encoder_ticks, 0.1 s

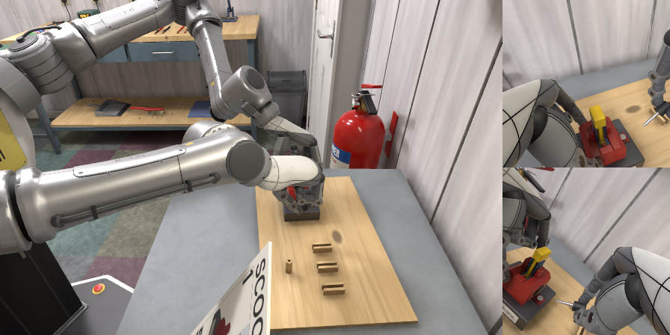R joints 95 10 -80 51 -101 36 -155, 719 270 96, 16 19 -97, 71 66 25, 0, tips 17 39 134, 19 61 136, 7 49 68, -12 46 60. L joints 91 86 -116 118 34 -36 126, 668 372 67, 22 -37 -91, -86 -51 0, 30, tips 13 -19 134, 16 -81 135, 7 -48 68, -11 -47 60. Torso joints 649. Camera 866 -167 507, -42 70 -58, 88 48 -4
3126,2167,1133,2624,897,2453,289,0,17,39,134,19,61,136,7,49,68,-12,46,60,3085,3028,731,3387,2434,1635,3484,30,13,-19,134,16,-81,135,7,-48,68,-11,-47,60,649

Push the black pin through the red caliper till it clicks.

3062,2168,1180,2618,933,2381,316,0,20,63,124,22,37,124,7,48,68,-12,46,60,3085,3028,731,3388,2433,1634,3485,14,14,-46,128,19,-54,128,7,-48,68,-11,-47,60,649
